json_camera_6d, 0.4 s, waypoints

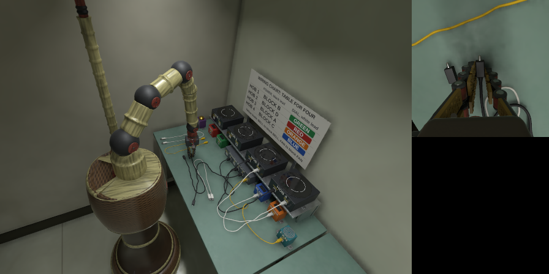R -107 132 1583, -8 72 69, 97 -9 21, 15. Base. Camera 1164, 7 -75 -65
{"arm": {"position": [-0.107, 0.132, 1.583], "rotation": [-0.213, -0.687, 0.694, 0.974, -0.093, 0.206], "gripper": 0.015}, "base": [0.000, 0.000, 0.000]}

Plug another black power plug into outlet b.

{"arm": {"position": [-0.044, 0.097, 1.506], "rotation": [0.138, -0.682, 0.718, 0.989, 0.136, -0.061], "gripper": 0.000}, "base": [0.000, 0.000, 0.000]}
